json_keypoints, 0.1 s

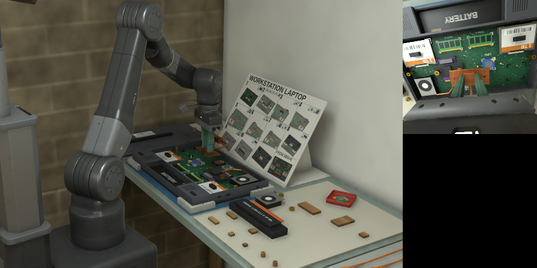R 554 156 94, 0 0 -100, 18 98 0, 23. Base. Camera -621 -1328 827, 58 74 -34, 79 -61 1
{"arm": {"points": [554.2, 155.8, 214.1, 549.8, 134.4, 94.1, 557.6, 176.8, 94.0]}, "base": [0.0, 0.0, 0.000]}

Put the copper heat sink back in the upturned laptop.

{"arm": {"points": [555.5, 199.1, 210.0, 553.8, 189.1, 90.0, 556.6, 208.9, 90.0]}, "base": [0.1, 0.1, 0.000]}
